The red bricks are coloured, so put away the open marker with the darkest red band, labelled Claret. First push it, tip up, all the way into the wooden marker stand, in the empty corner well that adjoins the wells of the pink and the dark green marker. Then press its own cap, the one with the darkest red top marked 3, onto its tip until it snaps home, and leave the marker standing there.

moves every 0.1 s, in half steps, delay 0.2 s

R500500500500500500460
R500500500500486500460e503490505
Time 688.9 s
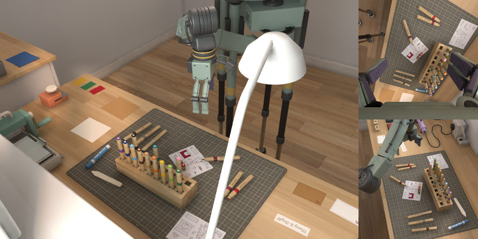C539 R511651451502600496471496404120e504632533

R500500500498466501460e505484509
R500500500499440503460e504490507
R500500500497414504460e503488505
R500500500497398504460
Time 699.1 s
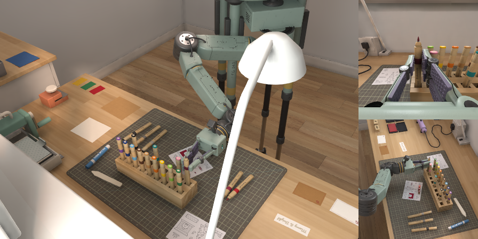C539 R497691424439501421421500561015e497653546

R498530501
R500522500
R500518500
R500514500
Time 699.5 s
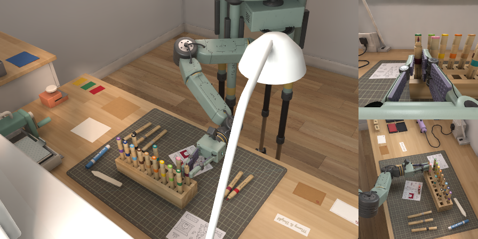C539 R496698424439501421421500561015e496658544

R500514500502500499500
R499508498
R499504498
R499502498
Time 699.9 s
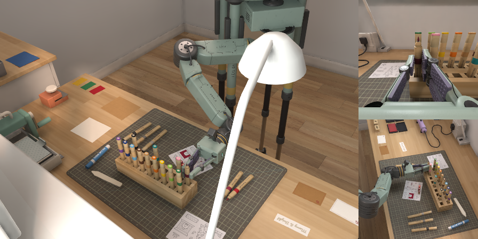C539 R497699424439499421421500561015e496659544

hold
hold
R500502500500500500510
R500502500500500500506
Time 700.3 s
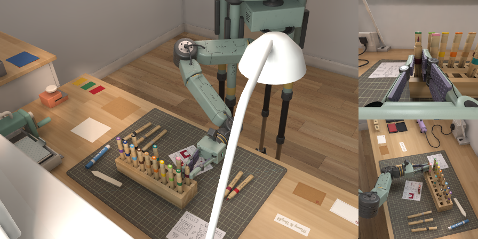C539 R496699424439500421421500561015e496659544

hold
hold
R505498504
R513498516
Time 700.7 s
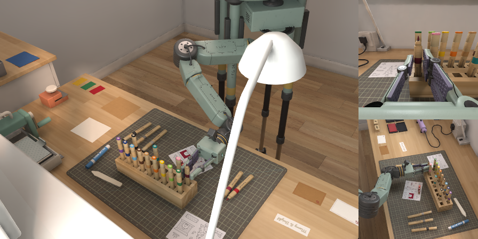C539 R496699424439500421421500561021e496659544

R519498526501504497500
R517498530501512493500
R511496528502520487500
R507496528503528485500e503508473
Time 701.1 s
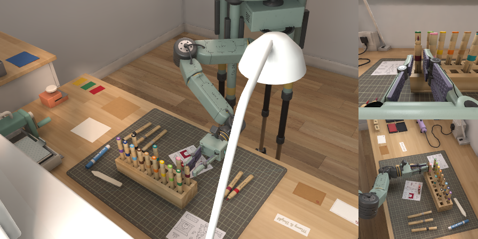C539 R499698428437501422422501563021e496659545

R502494529502532483500
R499494528501534481500
R495494528503536480500
R492496527503536480500
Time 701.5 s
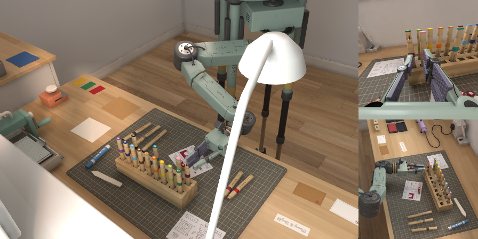C539 R500698434424510436436508576021e496660542

R490496526503536480507
R490496526503534480500
R489496525502534483500
R486496524502534483500
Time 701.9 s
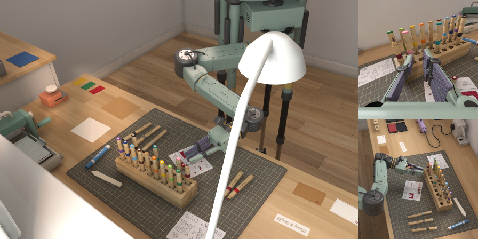C539 R499696439413523456458514590022e497665536

R486498524503534480500e506492469
R484498525503534480500
R485496522502534483500e511412471
R483500523502534483500e515402473
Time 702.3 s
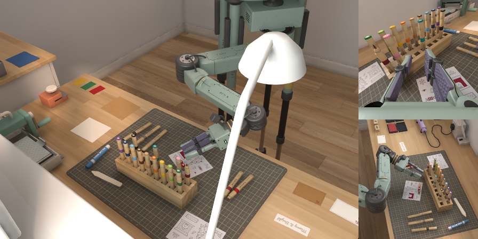C539 R496696444409535478483516597028e498667531

R483496523501534481500e516418480
R483502523502536478500e514452481
R484504520503534480500e512464484
R484508520503534480500e509474488
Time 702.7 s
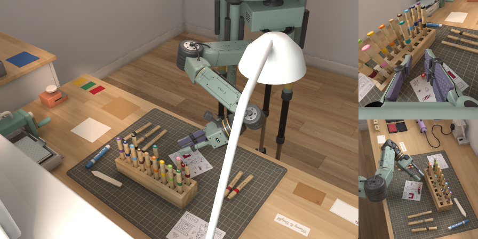C539 R492696449412547500508516598028e501652526

R484510520503534480500e509478488
R483512519503534480500e508486486
R484514516503534480500e508488486
R487518514503532480500e507494484
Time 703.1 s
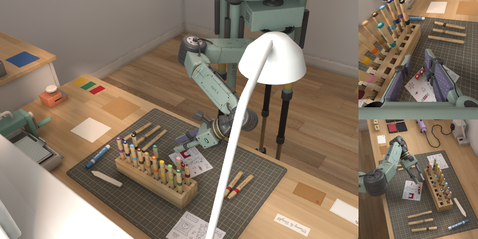C539 R489697453422558521534511593028e503645523

R491520512503532480500e506500483
R494522510502530483500e506502485
R495526507501524486500e506502485
R496530505501514493500e508492489
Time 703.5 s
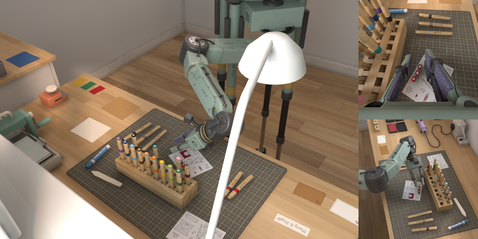C539 R487701456438568539556503583028e504644519

R497524502501506497500e507490492
R498512501
R500504500499500498500
hold
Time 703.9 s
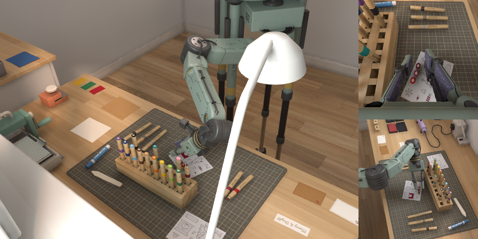C539 R486706457445570545563500578028e506643516

hold
R500518500500498500500e503496496
R500534500e507490492
R500540500500498500500e505496493
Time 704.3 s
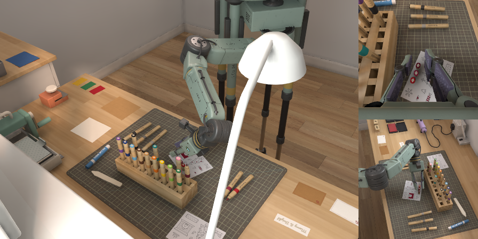C539 R486707457445571545563500578028e506643517

R500532500500498500500
R500522500
R500514500e503496496
R500508500e504490495
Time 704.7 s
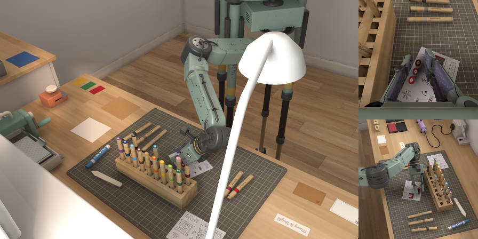C539 R486714457445571544562500578028e507643515

hold
hold
R500500500500500500472
hold
hold
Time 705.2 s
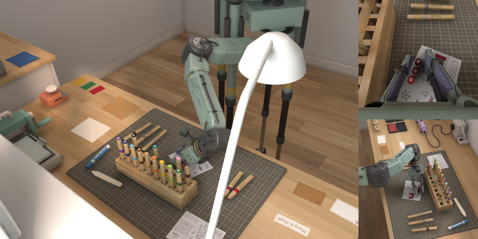C539 R486715457445571544562500578028e507642515

hold
hold
hold
hold
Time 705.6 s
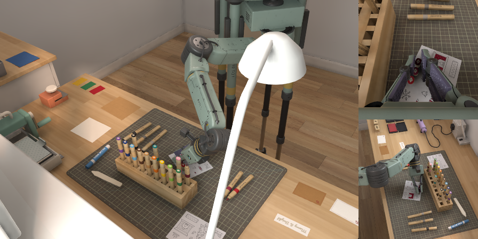C539 R486715457445571544562500578013e507642515

hold
R500496500
R500482500
R501462497
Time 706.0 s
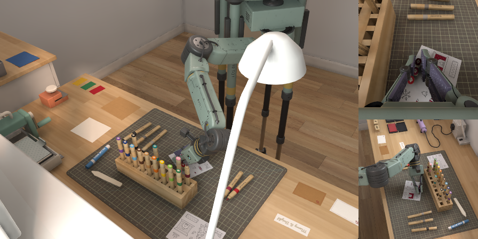C539 R486715457445571544562500579012e507642515

R507436492500498500500
R512414484500496500500
R521400472500490500500e523446496
R528396459500482500500e531444490
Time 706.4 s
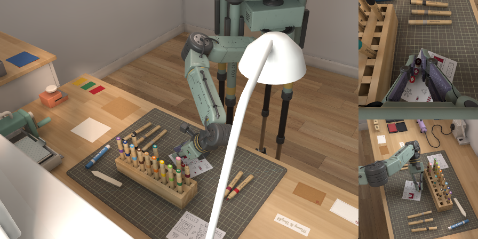C539 R486708456444571544562500579012e508639515

R534402447500478500500e535450481
R533408436500476500500e535462472
R531418421500476500500e540472457
R528432411501476502500e543484446
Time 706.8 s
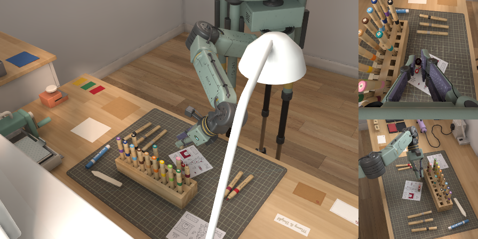C539 R491688449440571537553500585012e513629514

R517454403501480502500e544500439
R503478407498482501500e538512437
R491504430
R487520459
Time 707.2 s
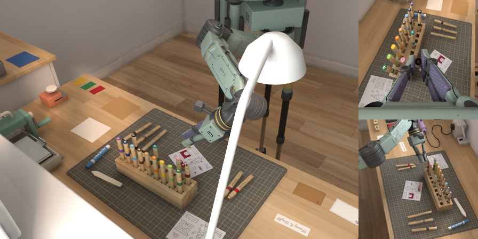C539 R497673431435571528539499592012e522625503

R489518485
R497510495
hold
hold
